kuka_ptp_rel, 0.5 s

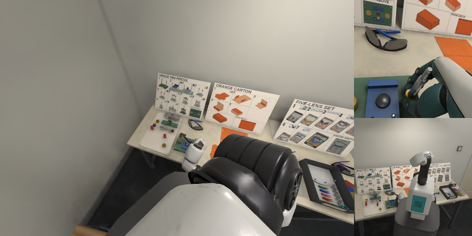R joints -32 8 112 -35 -70 112, 236 -371 42, 32 -1 -95, -1 -100 1, 12, tips 16 31 124, 24 58 125, 6 59 125, -10 43 56, -22 42 51. Torso joints 454. Base. Head -41 51. Camera 45 -55 763, 47 -42 -78, -66 -75 0

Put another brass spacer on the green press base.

PTP_REL {A1 0.06, A2 -0.06, A3 -0.30, A4 -0.10, A5 0.22, A6 0.12}
GRIP(0.0)
SET_thumb({thumb_x 0.1, thumb_y -13.8, thumb_z 3.9})
SET_index({index_x 1.3, index_y 4.8, index_z 1.9})
SET_middle({middle_x 0.4, middle_y 7.4, middle_z 3.6})
